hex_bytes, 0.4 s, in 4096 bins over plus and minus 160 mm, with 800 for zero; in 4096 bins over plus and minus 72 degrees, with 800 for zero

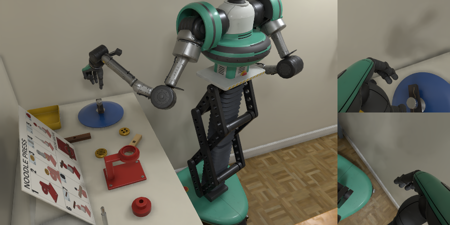R 358 890 1416, 27 91 -32, -59 42 69, 96, tips 15 -12 123, 21 106 124, 4 106 125, -13 107 122, -28 104 102. L -333 655 1149, 1 100 0, 62 0 -78, 50, tips 15 -14 124, 24 -79 126, 6 -79 125, -10 -40 66, -21 -39 59. Base. Camera 1711, 1 58 81, 100 -1 0

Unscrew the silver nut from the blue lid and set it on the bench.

8008008008008008000008008008008008008008008008008008008008008008007FB7F880380080080080A7FF7E680080181980080081C7FF800800800800800800800800800
